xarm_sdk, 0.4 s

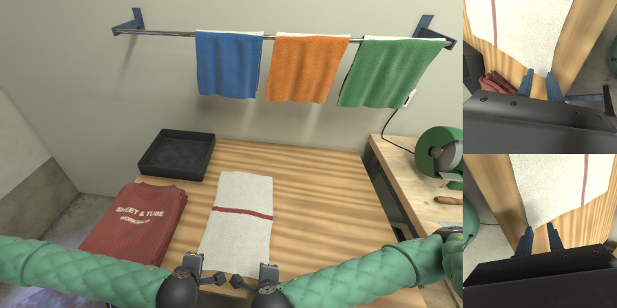R 379 -100 834, 59 -8 -80, 79 -12 60, 28. L 408 101 835, 59 -8 -80, -79 12 -60, 26. Base. Head 0 41. Camera 144 1 1533, 75 0 -66, 0 -100 0
right.set_servo_cartesian([379.1, -100.3, 834.0, 143.4, -0.3, 81.7])
right.set_gripper_position(220)
left.set_servo_cartesian([408.4, 101.3, 834.5, -143.3, 0.1, -98.2])
left.set_gripper_position(203)
base.move(0.0, 0.0, 0.0)
head.move(0.1, 41.0)

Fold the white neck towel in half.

right.set_servo_cartesian([426.6, -108.1, 852.7, 148.1, -0.1, 81.7])
right.set_gripper_position(259)
left.set_servo_cartesian([456.8, 94.2, 853.9, -147.8, 0.1, -98.3])
left.set_gripper_position(242)
base.move(-0.1, 0.0, 0.0)
head.move(0.3, 41.1)
